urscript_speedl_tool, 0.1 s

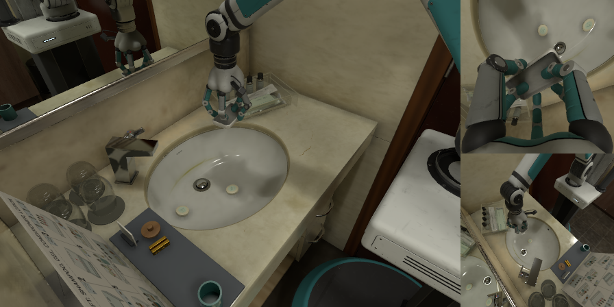R -26 494 717, 0 100 -1, -86 0 52, 58, tips 0 -41 147, 23 -7 142, 21 28 146, -20 28 146, -23 -7 142. Base. Camera 1416, -2 68 74, 100 4 0

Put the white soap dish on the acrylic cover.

speedl(in_tool([-0.260, 0.114, -0.019, 0.00, -0.05, 0.82]), a=5)
rq_move(186)
set_thumb([0.000, 0.000, 0.000])
set_index([0.000, 0.000, 0.000])
set_middle([0.000, 0.000, 0.000])
set_ring([0.000, 0.000, 0.000])
set_little([0.000, 0.000, 0.000])
set_base([0.000, 0.000, 0.00])
